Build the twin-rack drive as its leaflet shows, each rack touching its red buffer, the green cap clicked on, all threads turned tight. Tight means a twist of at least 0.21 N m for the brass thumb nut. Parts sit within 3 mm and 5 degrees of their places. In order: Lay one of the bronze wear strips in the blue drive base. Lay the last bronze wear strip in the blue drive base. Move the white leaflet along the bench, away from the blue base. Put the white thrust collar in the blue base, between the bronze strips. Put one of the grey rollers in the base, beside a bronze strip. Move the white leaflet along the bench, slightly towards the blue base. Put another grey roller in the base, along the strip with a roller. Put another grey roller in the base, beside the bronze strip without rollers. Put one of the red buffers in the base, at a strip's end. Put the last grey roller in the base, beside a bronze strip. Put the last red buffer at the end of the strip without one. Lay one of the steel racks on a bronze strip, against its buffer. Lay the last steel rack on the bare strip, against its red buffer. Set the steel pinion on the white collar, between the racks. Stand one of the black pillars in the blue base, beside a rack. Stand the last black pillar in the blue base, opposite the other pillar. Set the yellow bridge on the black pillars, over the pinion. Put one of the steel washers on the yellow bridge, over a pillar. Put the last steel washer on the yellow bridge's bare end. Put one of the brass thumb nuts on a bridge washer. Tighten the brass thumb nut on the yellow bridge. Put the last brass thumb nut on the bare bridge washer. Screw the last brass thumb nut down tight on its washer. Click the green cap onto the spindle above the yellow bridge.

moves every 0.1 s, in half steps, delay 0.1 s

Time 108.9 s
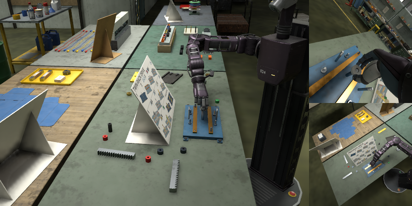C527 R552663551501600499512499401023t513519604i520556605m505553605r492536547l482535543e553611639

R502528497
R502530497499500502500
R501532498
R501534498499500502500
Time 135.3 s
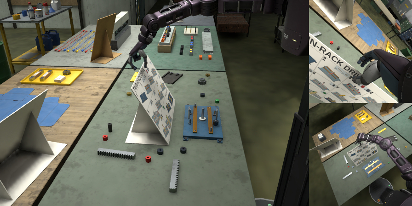C527 R479617562521598497403522514034t513516604i520563605m505562605r492533556l482533550e556550577

R508530496i500496500m500496500
R505516497t500504500i500496500m500496500
Rt500504500i500496500m500496500
Rt500504500i500496500m500496500
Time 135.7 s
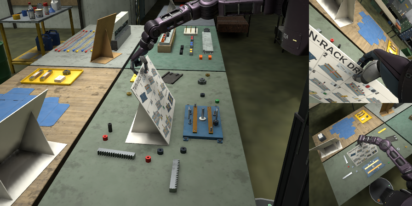C527 R480621561521598497403521514022t513522604i520557605m505557605r492533556l482533550e556553576

Rt500504500i500496500m500496500
Rt500504500i500496500m500496500
Rt500504500i500496500m500496500
Rt500504500i500495500m500496500
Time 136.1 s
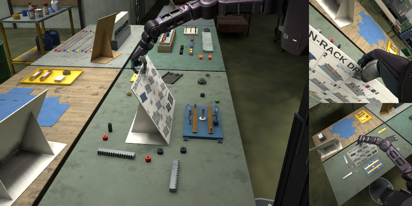C527 R480621561521598497403521514013t513526604i520552605m505552605r492533556l482533550e556553576

Rt499504500i500495500m500495500
Rt499504500i500495500m500495500
Rt499500500i500495500m500495500
Rt500499500i500495500m500495500
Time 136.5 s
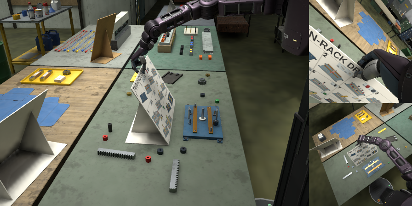C527 R480621561521598497403521514004t512529605i520546605m505546605r492533556l482533550e556553576

Rt500504499i499499500m500499500
Rt502515495i498495497m499495497r500501498l500500499
Rt503526489i497490495m499491494r500500497l500500498
Rt504531484i496485493m499486492
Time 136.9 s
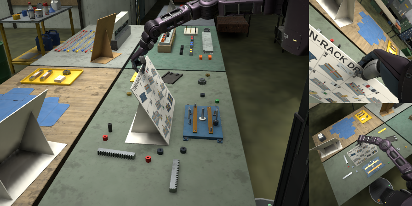C527 R480621561521598497403521514000t513532604i519544605m505544605r492534555l482533550e556553576

R508494496t504529485i497485493m499486492r500500498l501500498
R518490496i496485492m499486491r500500498l501500498e504474518
R529484495r500500498e506464531
R541480494r500500498l500500498
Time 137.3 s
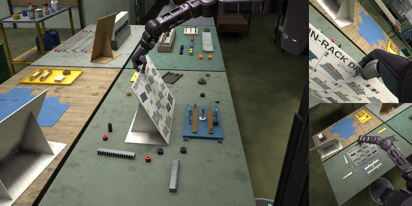C527 R482620561521598497403521514000t512534604i518544605m504544605r492534552l483533547e557549580

R547478492
R549478493m500486491r500500498l500500498e518474545
R547480492e521484545
R545480492e520484539
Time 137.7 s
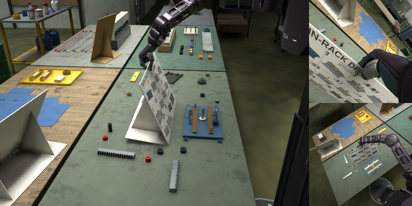C527 R491616560521598497403521514000t512534604i518543605m505543604r492533549l483533545e560543588

R540476491t504528485r499501499l500501499e516476528
R536466493
R528454494
R517446498m499487492r500501499l500501499
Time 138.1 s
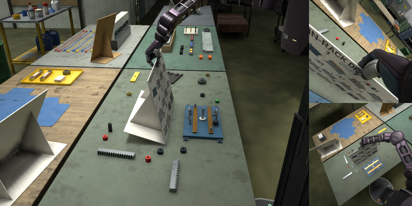C527 R498610559521598497403521514000t512533604i518543605m505543604r491534548l482534544e563538594

R511448511500502500500
R513458528500504500500
R521474547500506500500
R527488559501508498500
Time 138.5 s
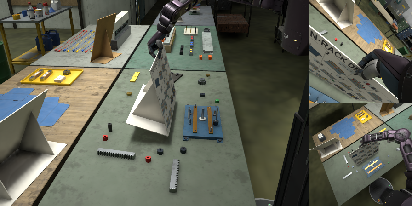C527 R500602564520598497403520516000t512533604i518543605m505543604r492535548l482535543e568534599

R525496558501508498500
R521500545500506500500
R513498526500504500500
R508498509
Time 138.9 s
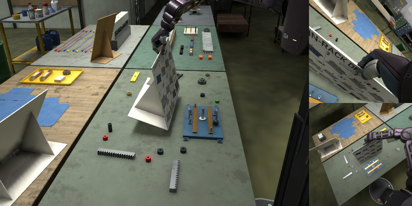C527 R504603574520598496404521521000t512533604i518543605m505543604r492535548l482535543e573535606

hold
hold
R502496497
R504498498
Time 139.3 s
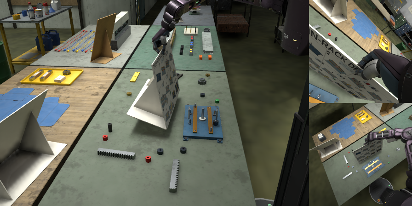C527 R504603574521598496404521521000t512533604i518543605m505543604r492535548l482535543e573535606

R507508498497500500500
R510520497497502500500
R511532496496502502500
R511538496494502501500
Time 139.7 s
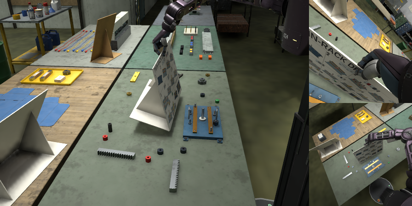C527 R505607574520598494405521521000t512533604i518543605m505543604r492535548l482535543e573537607

R508534496494502501500
R504526498
R493518499
R482514504
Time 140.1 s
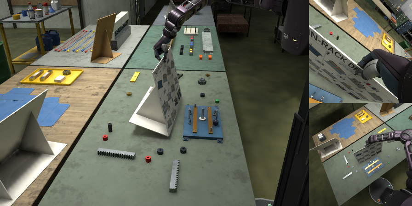C527 R505613574520598491405521522000t512533604i518543605m505543604r492535548l482535543e572540607

R473510505
R468508505
R468508505
R468510505
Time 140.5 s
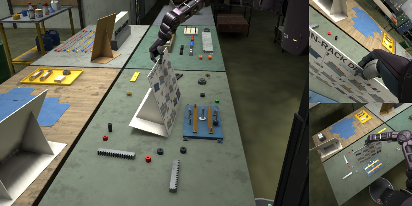C527 R499615575520598491405522521000t512533604i518543605m505543604r492535548l482535543e569543603

R471508505t503529484i498486493m499488493r500501499
R476508504500500503500
R478508503
R479510504
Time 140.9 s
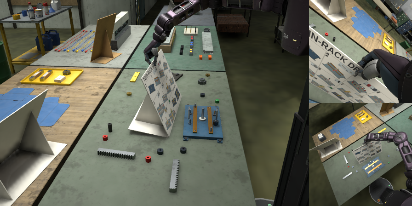C527 R493617577520598491405521521000t512534604i519543605m504544604r492536547l482535543e566546599

R478510503
R478510503
R479508504
R483508502t502521490i498489495m500490494
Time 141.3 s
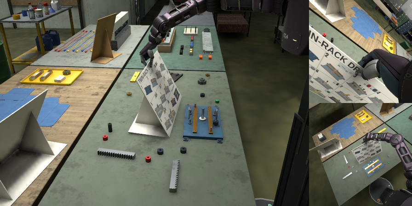C527 R488620577520598491405521521000t512534604i519544605m504544605r492536547l482535543e564548595

R492504501t500507497i499496498m500496498
Rt500499500i500501500m500501500
Rt500497500i500503500m500503500
Rt500496500i500505500m500505500
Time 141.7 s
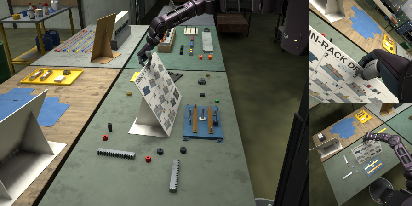C527 R486621578519598491405521521002t512532604i520546605m504546605r492536547l482535543e562550593

Rt500484500i500513500m500514500r500500503l500500502
Ri500515500m501514500r500499503l500499503
R502498497t501490500i500511500m501510500r500498506l500498505
Rt501497500r500500503l500499503
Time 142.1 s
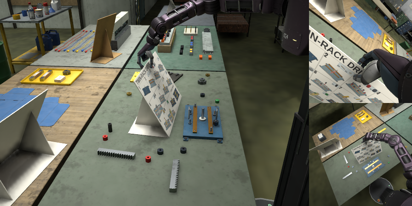C527 R486621578519598491405521521030t512517604i520560605m504560605r492534551l482534546e562550593

Rr500500503l500500502
Rm501501500l500500501
Rr500500502l500500501
Rl500500501
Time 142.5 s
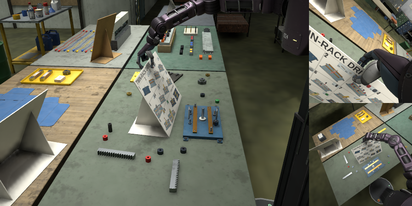C527 R486621578519598491405521521033t513517604i520562605m505562605r492534554l482533548e562550593

Rr500500501l501500501
hold
Rr500499501
R501494498l500500501
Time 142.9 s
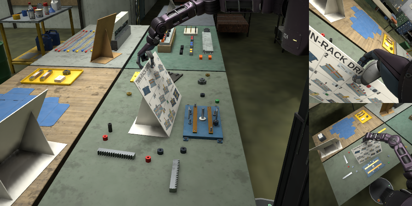C527 R486621578519598491405521521033t513517604i520562605m506562605r492534555l482533549e562550593

R500484500
R497468500e498478499
R494454501e498474499
R500446500
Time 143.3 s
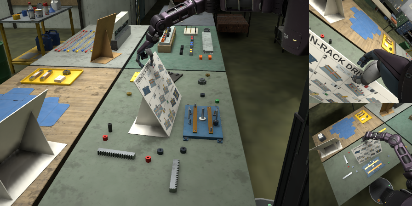C527 R485616578519598491405521522033t513517604i520562605m506562605r492534556l482533550e562547593

R511446499503500500500
R531454494504498498500
R550466486504498498500
R554478484504498498500
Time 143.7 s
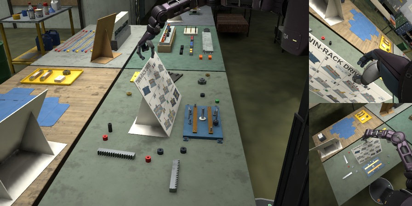C527 R490607578520598493404521521033t513517604i520562605m506562605r492534556l482533550e566541598

R544486486504498498500
R527492491
hold
hold
